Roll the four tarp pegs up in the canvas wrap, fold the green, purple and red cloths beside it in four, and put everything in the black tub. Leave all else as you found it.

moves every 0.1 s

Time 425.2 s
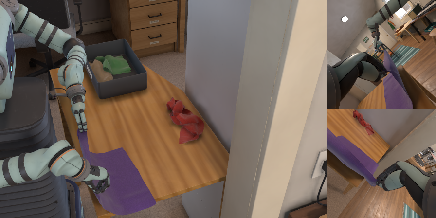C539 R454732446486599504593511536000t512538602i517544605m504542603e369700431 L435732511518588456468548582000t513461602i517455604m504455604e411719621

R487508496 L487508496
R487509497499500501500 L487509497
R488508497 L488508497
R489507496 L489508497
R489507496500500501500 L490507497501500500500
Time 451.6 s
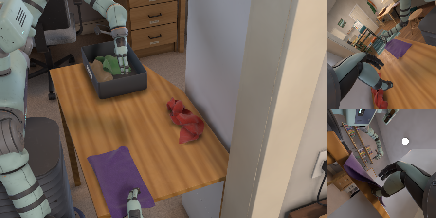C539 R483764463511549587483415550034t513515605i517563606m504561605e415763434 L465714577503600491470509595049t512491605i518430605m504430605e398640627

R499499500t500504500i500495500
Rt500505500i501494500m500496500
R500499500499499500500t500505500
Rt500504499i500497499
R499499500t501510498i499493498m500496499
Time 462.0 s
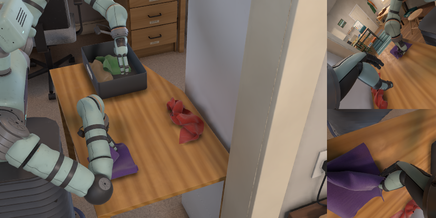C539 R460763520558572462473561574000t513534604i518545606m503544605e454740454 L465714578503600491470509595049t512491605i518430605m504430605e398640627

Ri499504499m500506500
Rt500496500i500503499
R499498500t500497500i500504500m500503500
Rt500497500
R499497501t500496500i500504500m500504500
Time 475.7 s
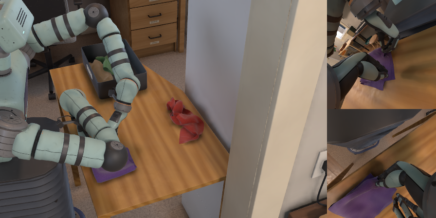C539 R439762518547567442478572566000t512536605i518544606m504539604e465720469 L458761530500600500547500588000t513466605i518457606m504458605e441670596

L497509495500500500500t500494498i500505498m500502499
L498507496t501496499i500503499m500501500
L499505498t501497499i499503499
L499504500
L498504500
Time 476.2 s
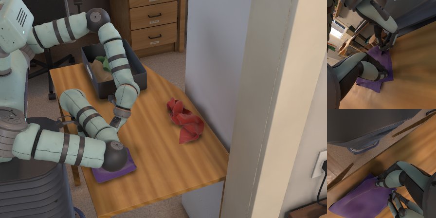C539 R439762518547567442478572566000t512536605i518544606m504539604e465720468 L457765528500600500547500588000t512465604i518458606m504459605e443673594

L499503500
L499501500t501489496i499509496m500503498
L499500500t502482492i498514494m500505497
L499500500t503481491i498514493m500506497
hold
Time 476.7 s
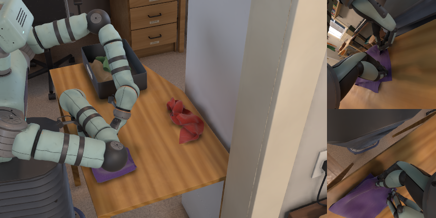C539 R439762518547567442478572566000t512536605i518544606m504539604e465720468 L457767528500600500547500588000t511462603i519460605m503460604e443674594

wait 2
Rt503522490 Lt504484493
Rt502516493i499488495m500499499
R499498500t501504498i500499499m500505501
Rt501495499i499505499m500509501
Rt500493499i499506499
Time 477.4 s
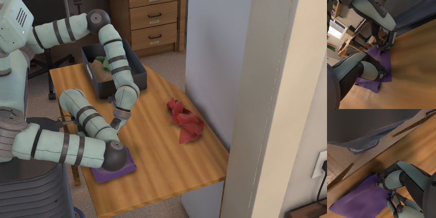C539 R439762518547567442478572566000t512536604i518546606m504543604e465720469 L457767528500600500547500588000t511460603i518461604m502460604e443674594

Rt501493500i499504499
Rm499503501
Rt500499500i500500501
Rt500497500i500502500m499503500
R499498501t500498500i500502500
Rt500497500m500503500
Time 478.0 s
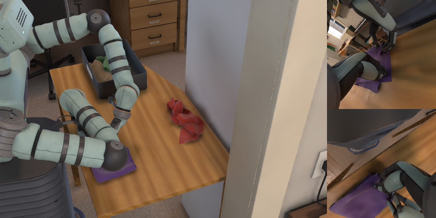C539 R439762518547567442478572566010t513528604i518550605m503550605e465720469 L457767528500600500547500588000t511460603i518461604m502460604e443674594

R498497501t500497500i500504500m500504500
R498497502t500497500i500503500
R497495506503499501500
R497494509506499502500
R497493509507499501500
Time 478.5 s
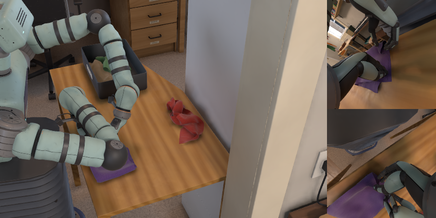C539 R439760521546570445476569568017t512525604i518554605m503554605e465720469 L457767528500600500547500588000t511460603i518461604m502460604e443674594

R497492508507499501500t500501500i500499500m500499500
R498490504510499502500t501504499i500498499
R500489499512499503500t500502500i500498500m500498500
R502489496513499503500t500502500m500499500
R503489495513500503500t501507498i500495499m500498499e487525473
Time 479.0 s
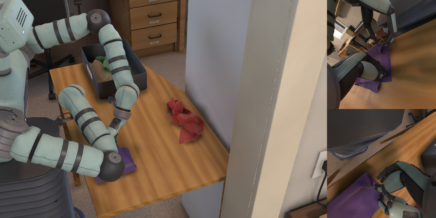C539 R438756523543581461472553580013t513527604i518552605m503553605e462727462 L457767528500600500547500588000t511460603i518461604m502460604e443674594

R503491494513500503500t500502500i500497500m500497500e483528473
R503493494513499503500t500503500i500498500m500498500
R503496495512499503500t499497502i500501501
R503498495511500502500t500500501i500499500m500498500
R503500494510500502500t500504499i500497499
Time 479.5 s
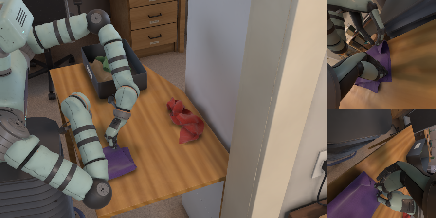C539 R441753520538591482469531590008t513529605i518550605m503550605e452741448 L457767528500600500547500588000t511460603i518461604m502460604e443674594

R503501494510500503500t500502500i500498500
R503501494510500503500t500504500i500497500m500496500e470526483
R503502493509500502500i500497501e468526488
Rt500504500i500496500m500495500e478517494
R500500499502500500500t500504500i500495500m500495500
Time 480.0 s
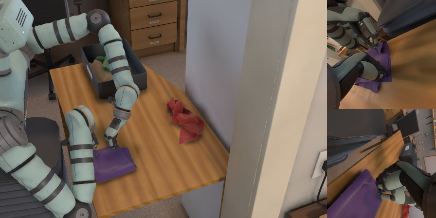C539 R442755518534594497468514594000t513534604i518545606m503545605e438753441 L457767528500600500547500588000t511460603i518461604m502460604e443674594

Rt500506498i500496498m500498499
Rt501514495i499490496m501496498
Rt502515494i499490496m501496498
Rt501505499i500496499m500499500
Rt501502499i500497499
hold
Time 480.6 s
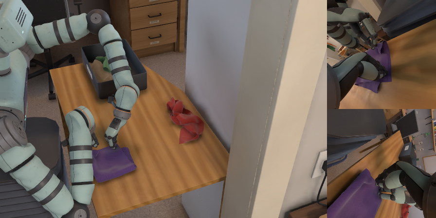C539 R442755518534594498468514594000t512536604i518544606m503542605e437753440 L457767528500600500547500588000t511460603i518461604m502460604e443674594

hold
hold
Rt500503499
hold
hold
Ri500498499
hold
hold
hold
hold
Ri499497499
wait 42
Ri500498499
hold
hold
hold
hold
hold
hold
hold
hold
hold
Ri500497499
hold
hold
hold
hold
hold
hold
hold
hold
Rt501503499i499497499
Rt501504499
hold
hold
Rt501503499
hold
hold
hold
hold
hold
Rt500503499
hold
hold
hold
hold
hold
hold
R499503500498500500500
R500507500
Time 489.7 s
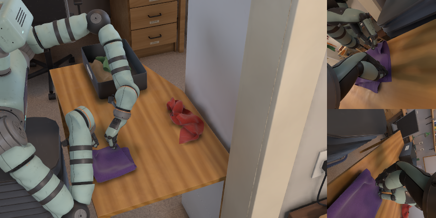C539 R442756518534594497467515593000t512536604i518544605m503542605e437753440 L457767528500600500547500588000t511460603i518461604m502460604e443674594

R500508500498500500500
R499508500497500500500
R498507499497501501500
R497506499497501502500
R495506498497501502500t501506498i499495499
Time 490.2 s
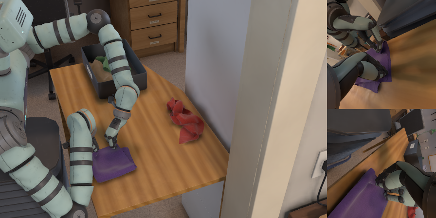C539 R442761517532594492468519593000t512536604i518544605m503542605e435754440 L457767528500600500547500588000t511460603i518461604m502460604e443674594

R494505498497501502500t502513494i499490496m500496498
R494504498497500502500t503520491i498486493m501494497
R495503499497500502500
R496502499497501503500t503517492i497489494
R496501498497501503500i496492496
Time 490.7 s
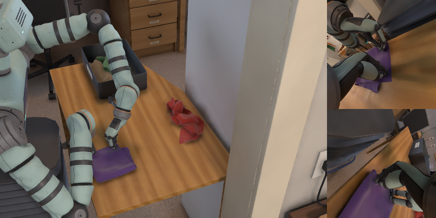C539 R440764516528595486468523592000t513542602i520538603m504542605e436753440 L457767528500600500547500588000t511460603i518461604m502460604e443674594

R495501498498501502500i496493497
R495501499498500502500
R495500499498500502500
R495499499498501502500i498491495
R495499499498501503500
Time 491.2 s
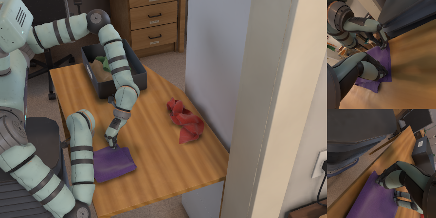C539 R437765515524595482468525592000t511542602i518539604m504542605e438752439 L457767528500600500547500588000t511460603i518461604m502460604e443674594

R496500498498501503500
R496500498498501503500
R495499499e501501501
R496499499499500501500e500502502
hold
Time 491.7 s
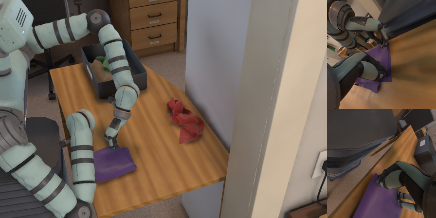C539 R435765514519596479468526591000t511542602i518539604m504542605e439752439 L457767528500600500547500588000t511460603i518461604m502460604e443674594

hold
hold
hold
R499498501
hold
R499499501
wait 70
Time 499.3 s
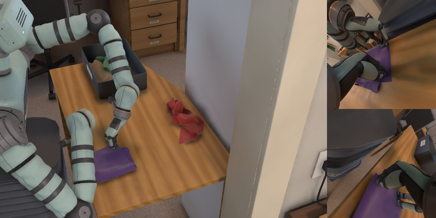C539 R435765514519596479468526591000t511542602i518539604m504542605e439751440 L457767528500600500547500588000t511460603i518461604m502460604e443674594

R500492500501500501500t503510496i499493497m500495498
R501486500t503511495i499492497
R501484500501500501500t502506497i499496498m500497498
R502485499501500501500t501497500i498501499m500501499
R503486499501501501500t500489502i498509501m499506500
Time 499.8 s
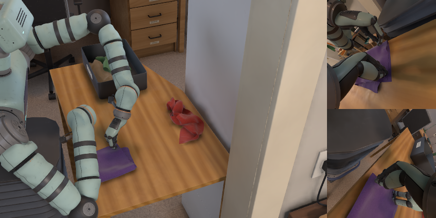C539 R436759514518597481468524592000t512542602i519540604m504543605e444747439 L457767528500600500547500588000t511460603i518461604m502460604e443674594

R503487499502501502500t501490503i499507502m500503501e504495498
R505488496504500502500t501486502i501510502m500507501e497500494 L500499501499501499500
R507489493506500502500t501490502i500506501m500503501 L501499501499502497500
R509490489507500502500t501492501i500506500m500506500 L502499501498502496500
R512490486507500502500t501497501i499502500m500502500 L503499501498502496500
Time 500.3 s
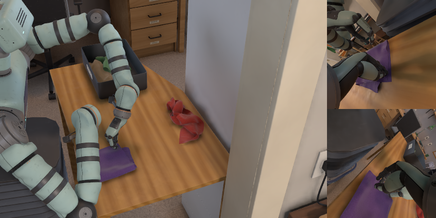C539 R440753511514598489468515593009t512528604i518550606m504550606e442746434 L458767528504600498549500587000t511460603i518461604m502460604e443674595

R514490483507500502500t501495500i499505500m500505500 L504499501498502497500
R516491481507500502500t500499500i500502500m500502500e483504482 L504499501498503497500
R516493480507500503500t500494500i500506500m500506500e482505484 L504499502498503496500m502505497
R516494480507500503500t500498500i500501500m500501500e483503485 L504499502498503496500
R516495481507500502500t500494500i500506500m500506500e485502488 L503499501498503496500
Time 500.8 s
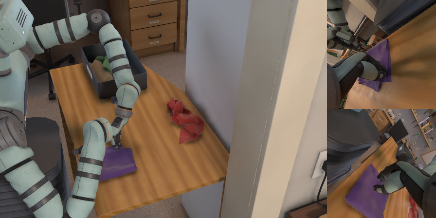C539 R449749501508600504467499594021t513523605i518556606m504556606e433748424 L461767529510599494554500584000t511460603i518461604m503460605e443675597

R515496482506500502500t500499500i500501500m500501500e486503490 L503499500497503496500m501506497
R513498484506500502500t500494500i500506500m500506500 L503499500497503496500
R513499485506500502500t500499500i500501500m500501500 L503499501497503496500
R513500485506500502500t500494500i500506500m500506500 L502499500498502497500
R512500486506500502500t500499500i500501500m500501500 L502499499498502497500
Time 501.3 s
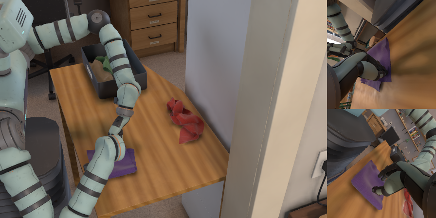C539 R457749492504599516467486593030t512518605i518561606m504561606e426749419 L463766528516598488558500581000t511460603i518461604m503460605e442677599

R512501486507500502500t500494500i500506500m500506500 L502499499498502497500
R512502485507500502500t500498500i500501500m500501500e492505500 L502499499498502498500
R512503485506500502500t500494500i500505500m500505500e494505501 L501499499498503498500
R512503486506500502500t500499500i500501500m500501500 L500499499498503498500
R512504486506500502500t500494500i500506500m500505500 L500499500499501498500
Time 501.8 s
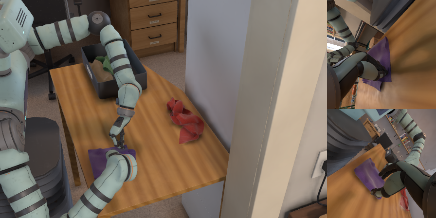C539 R464751484499596529468472590041t512513605i518566606m503567606e421751418 L465766527520597484562500578000t511460603i518462604m503460605e442679600

R511505487506501502500
R506503492
R501500498501500500500
hold
hold
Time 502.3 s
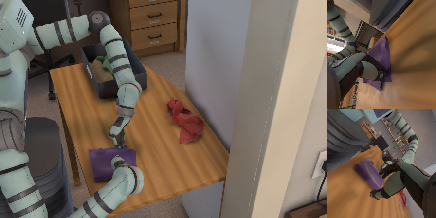C539 R467753480497594535469466589050t512508605i518571606m503570606e420752418 L465766527520597484562500579000t511460603i518462604m503460605e442678600

hold
hold
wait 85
R498505508502501502500t501501500i500499500
R496511514503502503500m500499500
R495512516504502503500t501504500m500498500
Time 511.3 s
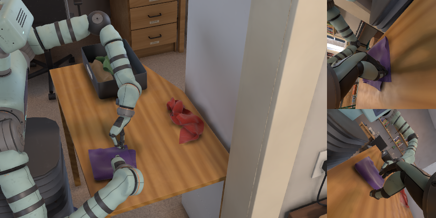C539 R467755483496593537471463588049t513509605i518570606m503570606e418754420 L465766527520597484562500579000t511460603i518462604m503460605e442678600

R496511515505502503500t500501500i500499500m500499500
R497510513504502504500t500503500i500498500m500498500e493513517
R496508511504502504500t500500499m500499500
R497506510503502502500
R497505508502501502500
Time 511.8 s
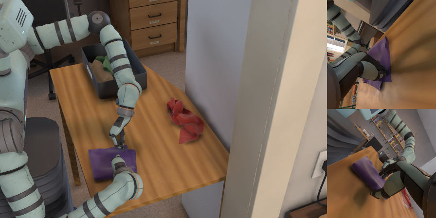C539 R465761490491589545477454586045t513511604i518568606m503568606e414761428 L465766527520597484562500579000t511460603i518462604m503460605e442678600

R497504507502501502500i500499500
R498503507502501502500t500501501i500500499m500499500
R498502507502501501500i500499500
R498501506502501501500
R498500506
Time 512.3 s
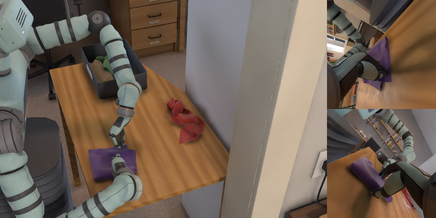C539 R464763494489587549481450584043t513511605i518567606m503567606e412763431 L465766527520597484562500579000t511460603i518462604m503460605e442678600

R498499506
R498498506
R498498506
R498499506
R498499506i500499500
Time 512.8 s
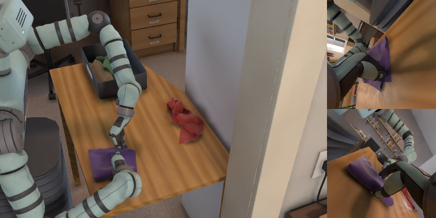C539 R464764496489587549481450584043t513512605i518567606m503567606e413764433 L465766527520597484562500579000t511460603i518462604m503460605e442678600

R497499506
R497499505
R498499503
hold
Rt499501499
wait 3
R499498501
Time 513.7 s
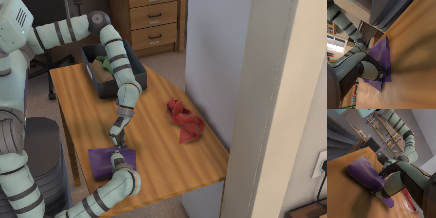C539 R463764498489587549480450585042t512512604i518566606m503567606e412764434 L465766527520597484562500579000t511460603i518462604m503460605e442678600

Rt500500501
hold
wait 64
L499493501
L499488501501499501500t503488495i498509496m501505498
L499486501501498502500t503492497i499505498m501502499
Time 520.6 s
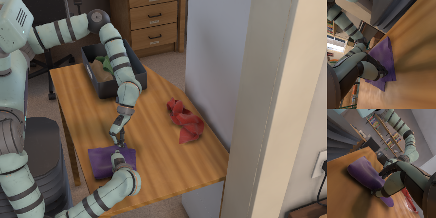C539 R463764498489587549481450585042t512512605i518566606m503567606e412764434 L465764528520597485561500579000t511460603i519461604m503460605e442676600

Rt501502500i500497500m500497500 L500486501t502500500i498499500m500498500
R499499500t501506499i500496499m500497499 L500486501501499501500t501508501i499490502m500493500
R500499499t500502500i500497500 L500486502501498501500t501505501i499496500m500497500
R500500498t500502500i500498500 L500486503501496501500t501509501i501493500m500493500
R499500498t500507499i500495500m500497500 L500487503500495502500t501504501i499498500m500497500
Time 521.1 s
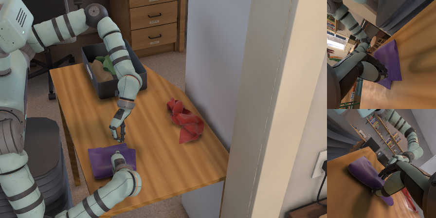C539 R463764498489587549481450584035t513515605i518563605m504564605e412764434 L465757528518598487558500582000t512466604i518454605m504454605e440671600

R499500498t500505500i500496500m500496501 L499488504500495502500t500506500i499495500m500495500
R500499498t500504500i500495500m500496500 L499488505500495502500t500503500
R500499498t500503500i500496500m500495500 L499487507500494502500t500504500i500496500m500497500
R500499498t500502500i500498500m500499500 L499487508501494502500m500498500
R499499498t500508498i500495498m500497499 L499488509501495502500t500503500i500498500m500498500
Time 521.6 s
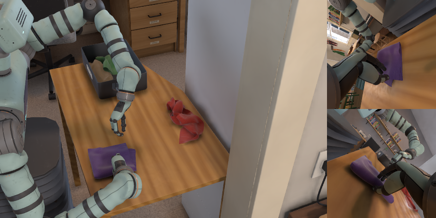C539 R464764497489587549480450584023t513522604i518556605m504558605e412764433 L465751532516598490549502587012t512473604i518448605m504449605e438666603

R499499498t500503500i500495500m500496500 L498488509500495502500t500503500i500498500m500497500
R499498498t500503500m500495500 L498488510500494502500i500498500
R499498498t500501501 L498488511500494502500t500503500i500497500m500497500
Rt500503500i500497500m500495500 L498488513501495502500
R500499499t500504500i500495500m500495500 L498488513501495502500t500503500i500497500m500498500
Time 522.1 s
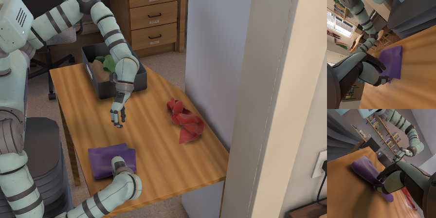C539 R464764495489587549481450584013t513526604i518551605m504553605e412763432 L465745537513599492539503592019t512476604i518445605m503445605e433661608

R500499499t500504500i500496500m500495500 L498489514500494502500m500498500
R499498499t500504500i500495500m500495500 L498489515500494502500t500502500i500498500m500498500
R499498499t500504500i500494500m500495500e502501503 L497489515501494503500m500498500
Rt500504500i500494500m500495500 L497490514501495502500i500499500
Rt500505500i500493498m500495500 L498493509500497501500
